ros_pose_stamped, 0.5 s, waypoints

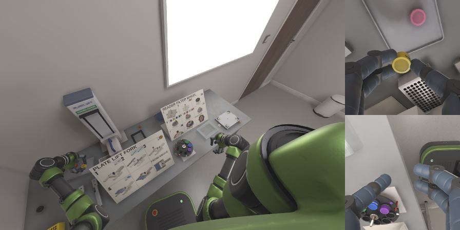R 339 -410 916, 8 9 -99, -100 -4 -9, 30, tips 0 -24 146, 12 23 146, -12 23 146. L 513 457 885, 2 -3 -100, 89 -45 4, 16, tips 0 18 145, 12 -16 147, -12 -15 147. Base. Camera 106 -24 1678, 61 -21 -77, -32 -95 0
right_pose: {position: {x: 0.3392, y: -0.4104, z: 0.9164}, orientation: {x: -0.721, y: 0.690, z: 0.002, w: 0.062}}
right_gripper: {position: 0.0296}
right_thumb: {thumb_x: 0.0000, thumb_y: -0.0238, thumb_z: 0.1458}
right_index: {index_x: 0.0115, index_y: 0.0231, index_z: 0.1462}
right_middle: {middle_x: -0.0115, middle_y: 0.0226, middle_z: 0.1462}
left_pose: {position: {x: 0.5130, y: 0.4570, z: 0.8851}, orientation: {x: 0.851, y: 0.524, z: 0.003, w: 0.019}}
left_gripper: {position: 0.0161}
left_thumb: {thumb_x: 0.0000, thumb_y: 0.0176, thumb_z: 0.1453}
left_index: {index_x: 0.0115, index_y: -0.0158, index_z: 0.1469}
left_middle: {middle_x: -0.0115, middle_y: -0.0153, middle_z: 0.1466}
base: {forward: 0.0000, left: 0.0000, turn_left: 0.000}

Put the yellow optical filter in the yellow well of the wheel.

right_pose: {position: {x: 0.3393, y: -0.4111, z: 0.9161}, orientation: {x: -0.724, y: 0.687, z: 0.002, w: 0.058}}
right_gripper: {position: 0.0308}
right_thumb: {thumb_x: 0.0000, thumb_y: -0.0237, thumb_z: 0.1458}
right_index: {index_x: 0.0115, index_y: 0.0232, index_z: 0.1462}
right_middle: {middle_x: -0.0115, middle_y: 0.0220, middle_z: 0.1463}
left_pose: {position: {x: 0.5157, y: 0.3716, z: 1.0151}, orientation: {x: 0.908, y: 0.411, z: 0.007, w: 0.076}}
left_gripper: {position: 0.0016}
left_thumb: {thumb_x: 0.0000, thumb_y: 0.0090, thumb_z: 0.1426}
left_index: {index_x: 0.0115, index_y: -0.0086, index_z: 0.1445}
left_middle: {middle_x: -0.0115, middle_y: -0.0088, middle_z: 0.1446}
